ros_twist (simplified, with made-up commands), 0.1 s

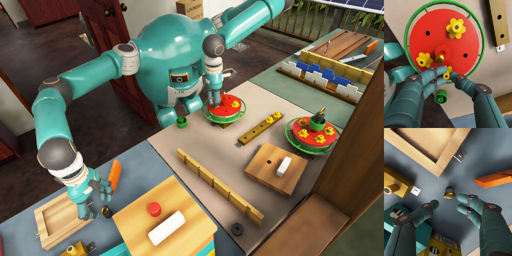R 585 -489 71, 3 0 -100, -76 65 -2, 34, tips 0 -26 145, 12 25 146, -12 25 146. L 393 7 100, -2 0 -100, 96 -28 -2, 3, tips 0 10 145, 12 -10 146, -12 -10 146. Base. Camera 996 -331 654, -67 25 -70, 44 89 -10

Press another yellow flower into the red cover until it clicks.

right_twist: {linear: {x: 0.000, y: 0.000, z: 0.000}, angular: {x: 0.00, y: 0.00, z: 0.00}}
right_gripper: {position: 0.034}
right_thumb: {thumb_x: 0.000, thumb_y: 0.000, thumb_z: 0.000}
right_index: {index_x: 0.000, index_y: 0.000, index_z: 0.000}
right_middle: {middle_x: 0.000, middle_y: 0.000, middle_z: 0.000}
left_twist: {linear: {x: 0.000, y: 0.000, z: 0.000}, angular: {x: 0.00, y: 0.00, z: 0.00}}
left_gripper: {position: 0.000}
left_thumb: {thumb_x: 0.000, thumb_y: 0.000, thumb_z: 0.000}
left_index: {index_x: 0.000, index_y: 0.000, index_z: 0.000}
left_middle: {middle_x: 0.000, middle_y: 0.000, middle_z: 0.000}
cmd_vel: {linear: {x: 0.000, y: 0.000}, angular: {z: 0.00}}
